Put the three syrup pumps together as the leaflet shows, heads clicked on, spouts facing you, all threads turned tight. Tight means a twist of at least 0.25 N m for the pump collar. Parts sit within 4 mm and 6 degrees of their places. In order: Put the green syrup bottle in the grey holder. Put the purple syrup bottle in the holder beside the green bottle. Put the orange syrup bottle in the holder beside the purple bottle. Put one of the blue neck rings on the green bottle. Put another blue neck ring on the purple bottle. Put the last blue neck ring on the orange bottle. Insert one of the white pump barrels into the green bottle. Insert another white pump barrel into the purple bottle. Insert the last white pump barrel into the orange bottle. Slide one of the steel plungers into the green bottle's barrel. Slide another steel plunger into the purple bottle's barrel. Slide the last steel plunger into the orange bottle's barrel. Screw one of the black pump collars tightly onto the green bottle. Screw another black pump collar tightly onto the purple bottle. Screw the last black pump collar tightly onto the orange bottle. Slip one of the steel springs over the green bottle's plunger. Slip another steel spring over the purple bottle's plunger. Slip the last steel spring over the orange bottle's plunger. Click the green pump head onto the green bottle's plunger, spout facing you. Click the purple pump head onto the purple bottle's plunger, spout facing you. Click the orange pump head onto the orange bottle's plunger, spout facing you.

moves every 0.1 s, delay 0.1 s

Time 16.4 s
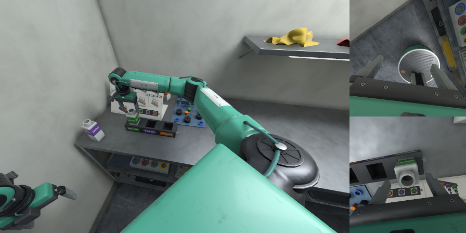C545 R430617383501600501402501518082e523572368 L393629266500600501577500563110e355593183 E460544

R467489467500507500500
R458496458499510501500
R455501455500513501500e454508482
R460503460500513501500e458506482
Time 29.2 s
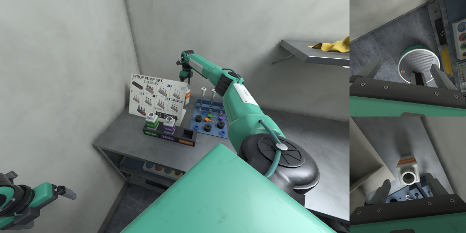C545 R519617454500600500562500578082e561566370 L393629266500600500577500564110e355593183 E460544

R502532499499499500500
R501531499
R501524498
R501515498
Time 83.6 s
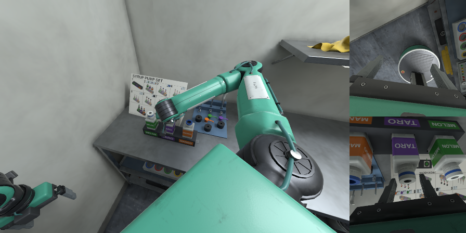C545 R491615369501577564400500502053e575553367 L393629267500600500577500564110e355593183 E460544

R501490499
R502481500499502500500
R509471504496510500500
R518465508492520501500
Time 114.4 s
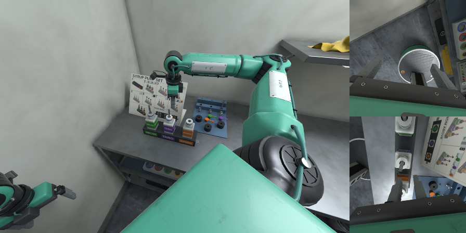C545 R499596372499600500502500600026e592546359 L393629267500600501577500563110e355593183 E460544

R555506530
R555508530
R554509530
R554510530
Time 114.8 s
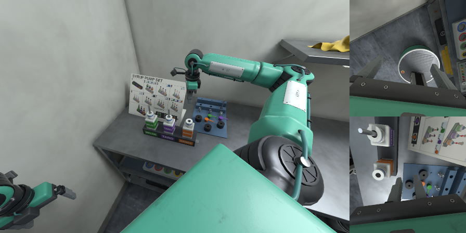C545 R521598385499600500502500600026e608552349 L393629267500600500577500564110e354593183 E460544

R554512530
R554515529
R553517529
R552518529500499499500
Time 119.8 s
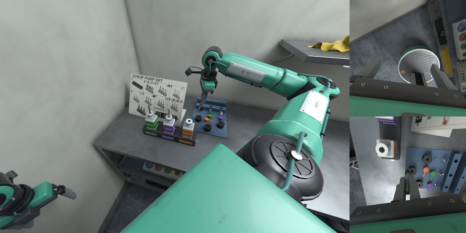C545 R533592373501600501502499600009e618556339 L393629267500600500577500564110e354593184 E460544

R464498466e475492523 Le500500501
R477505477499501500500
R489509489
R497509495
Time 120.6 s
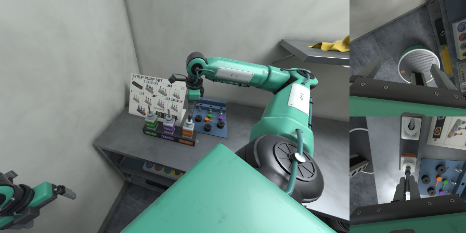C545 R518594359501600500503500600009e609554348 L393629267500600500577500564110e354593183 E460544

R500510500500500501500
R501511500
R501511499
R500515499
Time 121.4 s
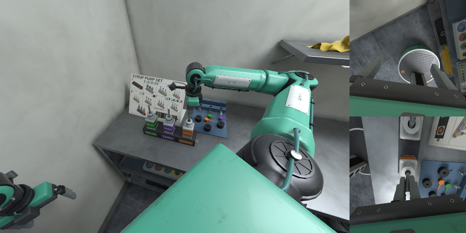C544 R518604359500600500503500600009e610556348 L393629267500600501577500564110e354593184 E460544

R500519499
R500512499
hold
hold
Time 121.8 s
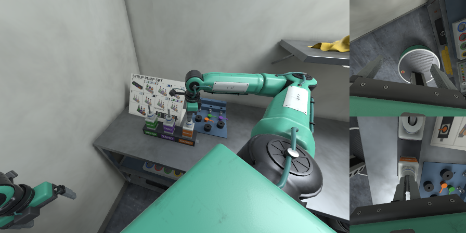C544 R518611359500600500503500600009e610556347 L393629267500600500577500564110e354593184 E460544

R500504499
hold
R500501499
R500498499500500500517
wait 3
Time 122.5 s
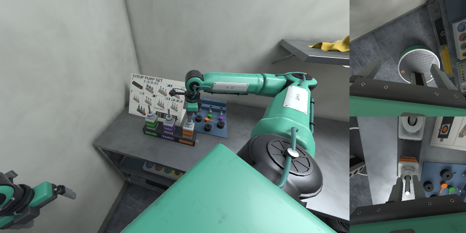C545 R518611359501600500502500600026e610556347 L393629267500600500577500563110e354593183 E460544

R500496499
R500488499
R500478499
R500471499
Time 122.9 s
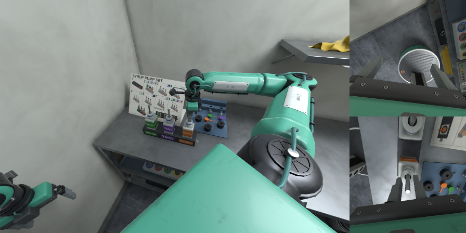C545 R518609359500600500502500600026e610556347 L393629267500600500577500564110e354593183 E460544

R501469499
R504473503500499500500
R509481510500498500500
R516498520500497500500
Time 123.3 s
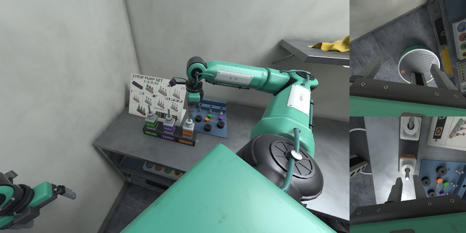C545 R518597360500600500502500600026e610555347 L393629267500600500577500564110e355593184 E460544

R522514529500496500503
R526528535500494500500
R526536537501492500514
R524543536501490500500
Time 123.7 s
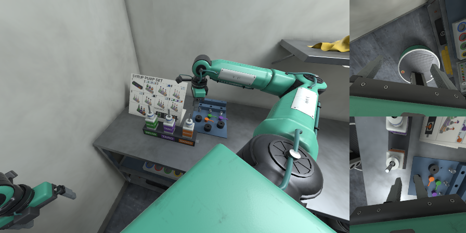C545 R526601371500600499496501600029e615556342 L393629267500600500577500563110e354593184 E460544

R520547534501488500516
R516550531501485500500
R513552529501483500505
R513551528501482500500
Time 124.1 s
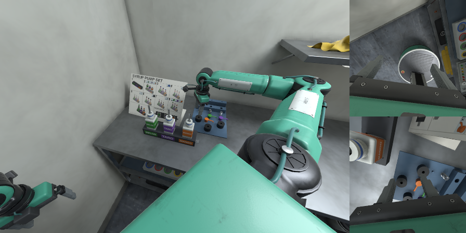C545 R535621386500600499478501598057e617558341 L393629267500600500577500564110e354593184 E460544

R514546527501482500500
R511535521501485501500
R508523513501489501500e493500507
R504511506
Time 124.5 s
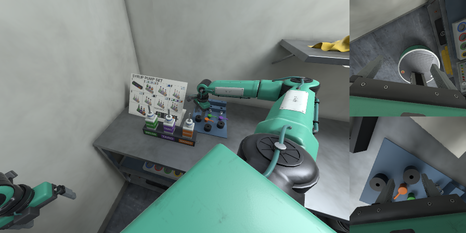C545 R541641397500600499455501589062e614560343 L393629267500600500577500564110e354593183 E460544

hold
hold
hold
R500510499
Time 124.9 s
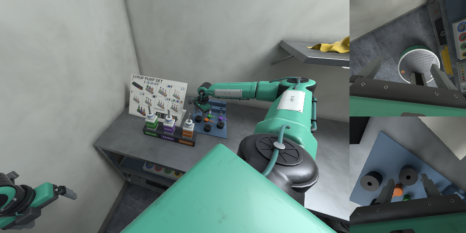C545 R542645399499600500451500587062e613560344 L393630267500600500577500564110e355593183 E460544

R499521500500500499500
R499521500
R499513500
R500505498
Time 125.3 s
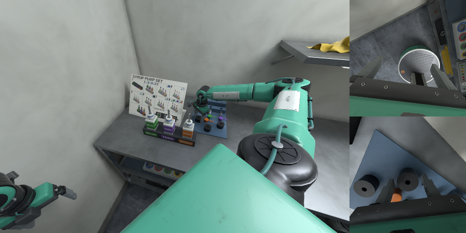C545 R542652400500600500451500587062e611562346 L393630267500600500577500564110e355593183 E460544

R501500498
hold
R500499499500500500476
hold
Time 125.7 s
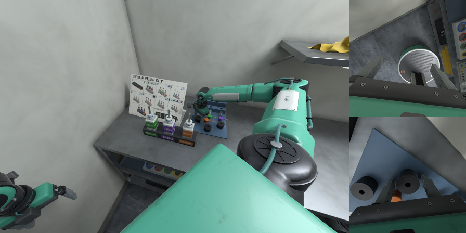C545 R542653399500600500451500587062e611562346 L393630267500600500577500563110e354593183 E460544

hold
hold
hold
hold
R499487499
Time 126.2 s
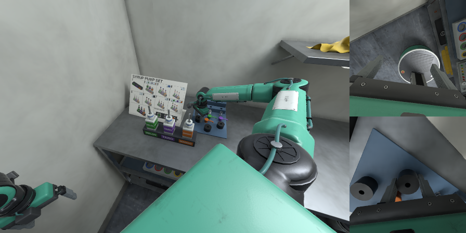C545 R542653399500600500451500587047e610562346 L393630267500600500577500564110e355593183 E460544

R497474498501499500500
R489459493500496500500
R479451488500492500500
R468450484500488500500
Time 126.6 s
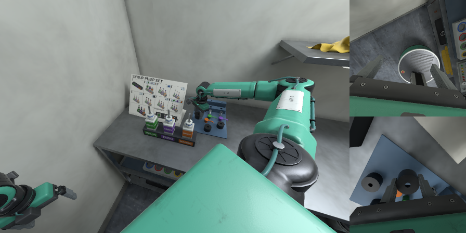C545 R539641398500600500447500585047e612560345 L393630267500600500577500564110e354593183 E460544

R459454482500485500500
R454458481500481500500
R453460482499478500500
R452460484499475500500e468494524
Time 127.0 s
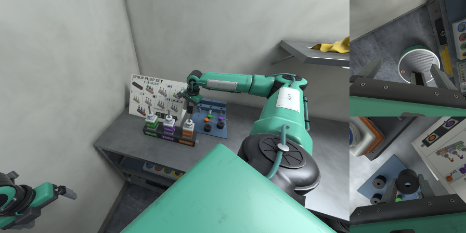C545 R521622391500600500428500570047e607559349 L393630267500600500577500564110e355593183 E460544

R452459488500472500500e464492525
R452458491501468500500e460490525 Le499500501
R452459492500466500500
R449461492500466500500
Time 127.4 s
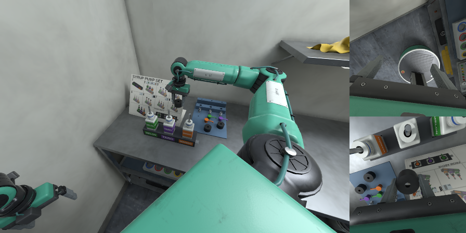C545 R501605387500600500406500533047e593556359 L393630267500600500577500563110e355593183 E460544

R447465490500468500500
R444470488501472500500
R444476486501476500500
R448483486500480500500
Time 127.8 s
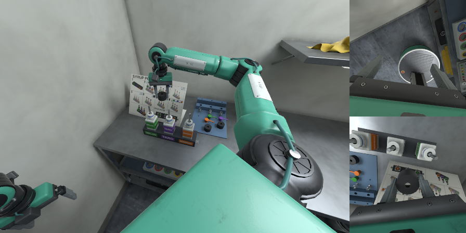C545 R478591382501600500401501488047e572552368 L393630266500600500577500563110e355592183 E460544

R457492487500485500500e456494507
R473503491500490500500e474496503
R488510496500495501500e486503502
R497508499e496505501 Le501501501
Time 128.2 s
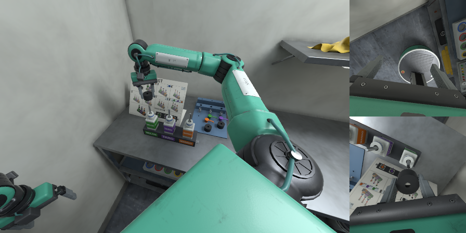C545 R462589378501600500405501469047e555548371 L393629266500600500577500563110e355592183 E460544

hold
hold
hold
hold
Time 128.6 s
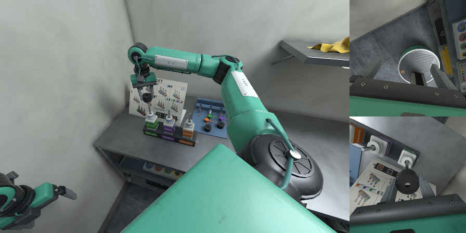C545 R462591378500600500405500468047e554550371 L393630266500600500577500564110e355593183 E460544

hold
R502499499
R502500499
R502500499
hold
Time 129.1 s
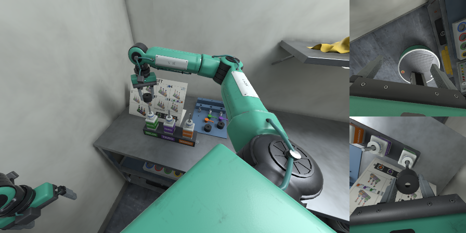C545 R462591378500600500405500468047e555550371 L393630266500600500577500564110e355593183 E460544

hold
hold
R501502497500493500500
R501505495500487500500
R502508494501483500500
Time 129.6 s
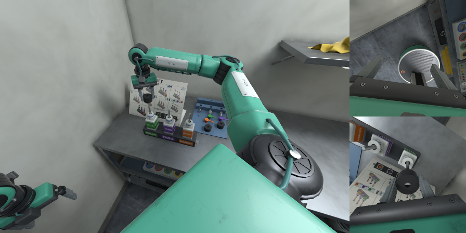C545 R462592378500600500407500462047e555550371 L393630266500600500577500564110e355593183 E460544

R502508494501480500500
R502509494500480500500
R501510494500480500500
R501511496500480500500
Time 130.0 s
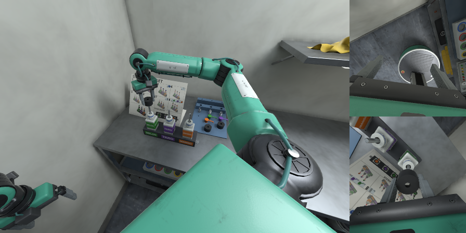C545 R463596375500600500422500438047e556553371 L393630266500600500577500564110e355593183 E460544

R501511498500482500500
R501511498500484500500
R501511498500485500500
R501510499500487500500
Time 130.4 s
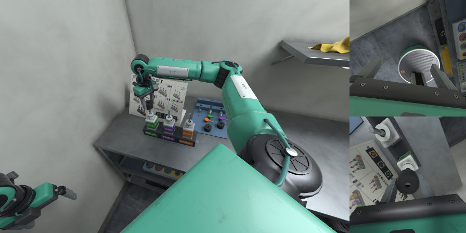C545 R463601375500600500440500420047e556555371 L393630266500600500577500564110e355593183 E460544

R501509499500490500500
R501509499
R501510499
R500510500500500500500
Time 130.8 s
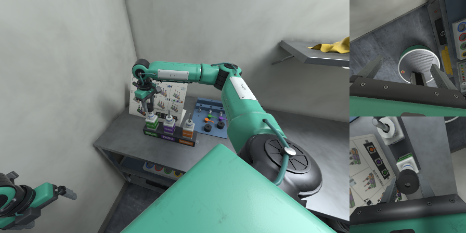C545 R463606375500600500450500413047e556557371 L393630266500600500577500564110e355593183 E460544

R500510499
R501506499
R501502499
hold
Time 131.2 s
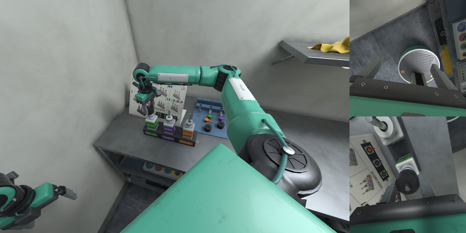C545 R463610375500600500450500413047e556559371 L393630266500600500577500564110e355593183 E460544

hold
R501503499
R501507498
R501509498e499502500
R501508499e499501500
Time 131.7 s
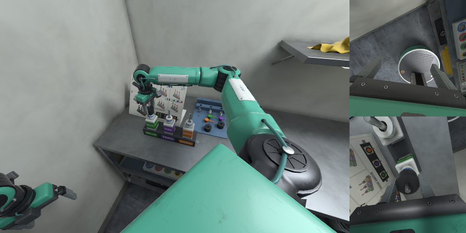C545 R463611374500600500450500413047e557560371 L393630266500600500577500564110e355593183 E460544

R501508499e499503500
R501509499e499505500
R501508499e498504500
R501506499e498503500
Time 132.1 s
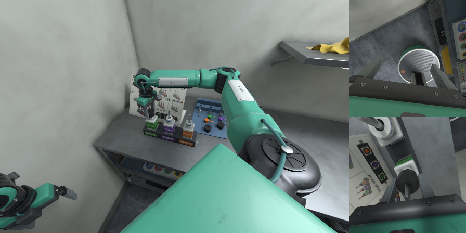C545 R463616374500600500450500413047e557561371 L393630266500600500577500564110e355593183 E460544

R501503499e498502500
Re497501500 Le500504503
hold
hold
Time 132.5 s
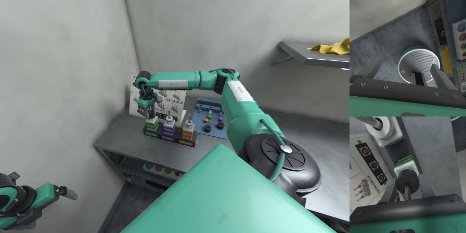C545 R463618374500600500450500413047e557562371 L393631266500600500577500564110e355593183 E460544

hold
R501499499
hold
hold
R500500499500517500505
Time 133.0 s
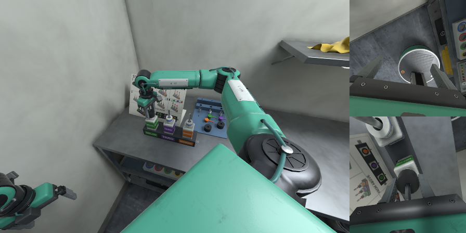C545 R463617374500600500450500413047e557561371 L393630266500600500577500564110e355593183 E460544

R500500499500534500500
R500501499500546500500
R501501499500552500500
R501501499500555500500
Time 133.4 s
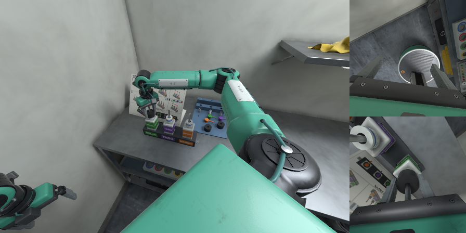C545 R463617374501600500420501441047e556562371 L393630266500600501577500563110e355593183 E460544

R501501499500555500500e499501500
R500501499500556500500
R500501499500555500500
R500501499500555500500
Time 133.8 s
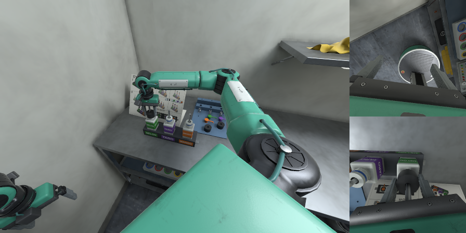C545 R463618374500600500402500517047e557563371 L393630267500600501577500564110e355593183 E460544

R501501499500555500500e499501500
R501501499500555500500
R500501499500554500500
R500501499500555500500
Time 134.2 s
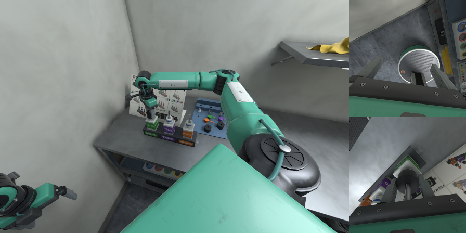C545 R463618375500600500444500583047e557564371 L393631267500600501577500564110e355593183 E460544

R500501499500555500500e499502500
R500501499500555500500
R501501499500556500500
R501501499500555500500
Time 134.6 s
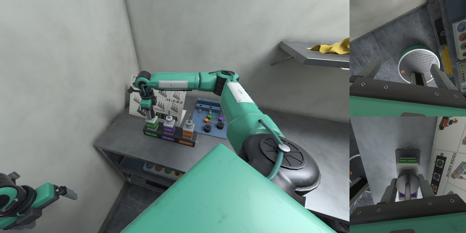C545 R463619375501600500521500598047e556565371 L393631267500600501577500564110e355594183 E460544

R500501499500555500500e497499501
R500501499500555500500
R500501499500555500500
R500501499500555500500
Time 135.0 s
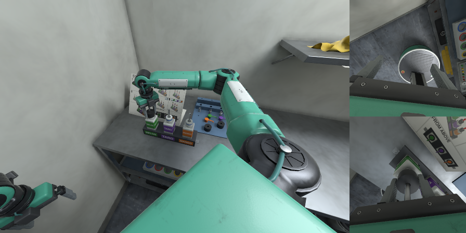C545 R463616375501600500585499552047e556563371 L393629266500600500577500563110e355593183 E460544

R501501499500556500500
R501501499500555500500
R500501499500555500500
R500501499500555500500
